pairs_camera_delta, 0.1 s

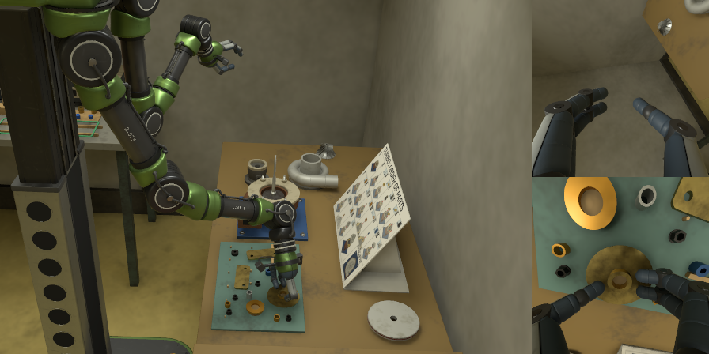R 49 327 1677, -4 84 54, -35 -52 78, 38, tips 0 -28 130, 12 27 131, -12 27 131. L -110 -406 2063, 62 -1 78, -43 84 34, 35, tips 0 26 145, 12 -25 146, -12 -26 147. Base. Camera 1184, 4 -85 -53

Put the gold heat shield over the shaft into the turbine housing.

R: position x=+0 y=+1 z=-1 rotation rx=-0.1 ry=+0.0 rz=+0.1 grip=-1 thumb thumb_x=+0 thumb_y=+2 thumb_z=+0 index index_x=+0 index_y=-2 index_z=+0 middle middle_x=+0 middle_y=-2 middle_z=+0 | L: position x=+0 y=+0 z=+0 grip=+1 thumb thumb_x=+0 thumb_y=+0 thumb_z=+0 index index_x=+0 index_y=+0 index_z=+0 middle middle_x=+0 middle_y=+0 middle_z=+0 | base forward=+0 left=+0 turn_left=+0.0
